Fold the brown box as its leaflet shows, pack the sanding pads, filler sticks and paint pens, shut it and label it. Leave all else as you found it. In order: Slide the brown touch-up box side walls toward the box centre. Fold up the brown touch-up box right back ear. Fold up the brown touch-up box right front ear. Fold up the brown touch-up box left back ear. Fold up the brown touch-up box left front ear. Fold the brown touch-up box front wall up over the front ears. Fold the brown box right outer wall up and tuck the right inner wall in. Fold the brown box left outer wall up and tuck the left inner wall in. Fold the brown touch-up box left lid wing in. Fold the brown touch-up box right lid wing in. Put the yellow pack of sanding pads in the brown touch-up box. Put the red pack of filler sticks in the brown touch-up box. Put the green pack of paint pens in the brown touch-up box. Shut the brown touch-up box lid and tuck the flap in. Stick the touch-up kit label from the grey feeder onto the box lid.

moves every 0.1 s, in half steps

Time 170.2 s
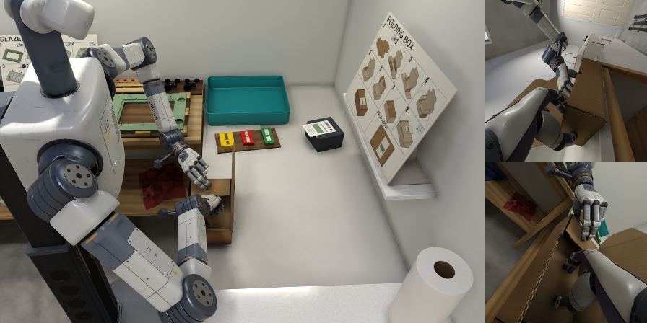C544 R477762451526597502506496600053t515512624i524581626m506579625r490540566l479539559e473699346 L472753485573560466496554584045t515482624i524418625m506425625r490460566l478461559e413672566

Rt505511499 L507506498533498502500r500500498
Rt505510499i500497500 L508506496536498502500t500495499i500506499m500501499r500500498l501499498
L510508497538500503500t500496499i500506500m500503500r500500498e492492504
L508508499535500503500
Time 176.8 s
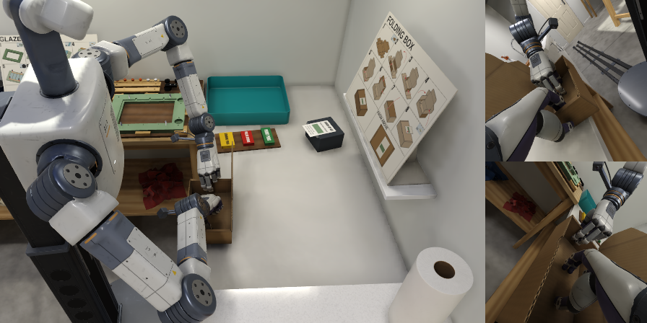C544 R477762452526596502506496600054t513511625i524579625m506579625r490540566l479539559e473699346 L473758486517598486496515599005t515463624i523443624m506443624r489456555l478458550e443651560

R507510490t503497500 L503510500502500501500
R520506493i501501500 L516506499500500500500
R542506496t503499500 L537506500
R558506498497498500500t502501500i499500500 L552506504499498502500
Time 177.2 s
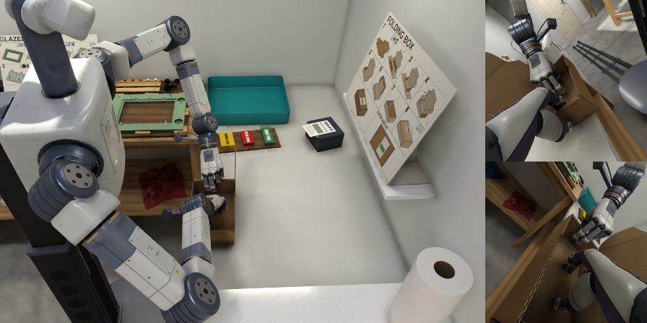C544 R482762451526597501506497600057t516508625i525580625m506579625r490540566l479539559e474698346 L478758486517598486496514599005t515463623i523442624m506442625r489456556l478458550e444650559

R564506500t500503500 L558506506
R562506501498498499500t500504500i499499501 L556508504500496500500
R560506502498498499500t499505500 L556508504
R546512502t499505500 L542506504
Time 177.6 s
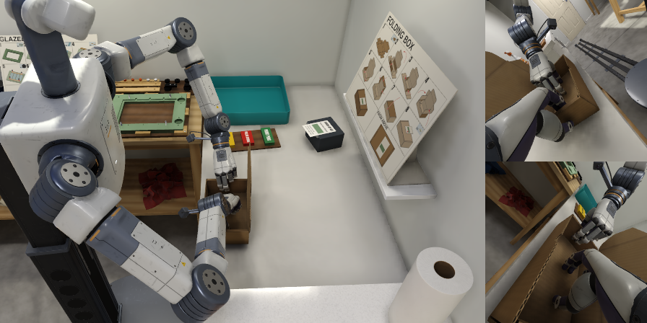C544 R493762452526597502504497600053t516512625i524579626m506579625r490540566l479539559e479693348 L489758487517598486495515599005t515462623i523442624m506442625r489456556l478458550e450650556

R527520497e510492510
R511522496
Rt499502500
hold
Rt499503500
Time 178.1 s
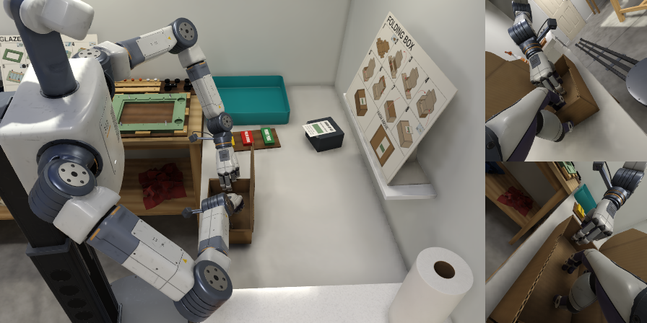C544 R494762452526597503503496600051t515512624i524578626m506579625r490540566l479539559e481691349 L490758487518598487494515599005t515462623i523442624m506442625r489456556l478458550e451650555

Ri500502500 Lt501490497
Rt499504500 L503500502t501495499i500501500m500503499
R509524494i500503500 L504492505t500501500i500499500m500499500
Rt499504500 L505484506t500502500i500498500m500498500e488490509
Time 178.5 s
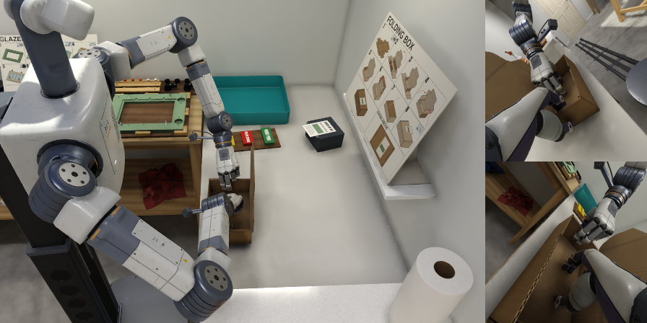C544 R494762452526597502503497600051t515513624i524578625m506579625r490540566l479539559e481691349 L490758487518598487494515599007t515463624i523441624m506440625r489456556l478458550e451649555

R508522493498500499500 L504478508t500504500i500496500m500497500
Rt499505500 L504456515t500513500i500488500m500489499r500502502l501502502
L504426525t500522501i501476501m500479499r500501504l500501503e464440525
L491420546i500474500m499478498r500501504l501502506e438444536
